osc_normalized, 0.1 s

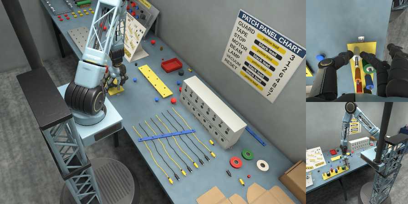R 392 341 70, 0 0 -100, -98 18 1, 19, tips 0 -23 175, 30 95 176, 0 19 177, -30 95 176. Base. Camera -128 -698 1228, 41 51 -76, 82 -57 6

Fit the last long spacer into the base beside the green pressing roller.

[0.000, 0.000, 0.000, 0.000, 0.000, 0.000, 0.61, 0.000, -0.027, 0.000, 0.000, 0.038, -0.019, 0.000, 0.033, 0.000, 0.000, 0.037, -0.019, 0.000, 0.000, 0.000]
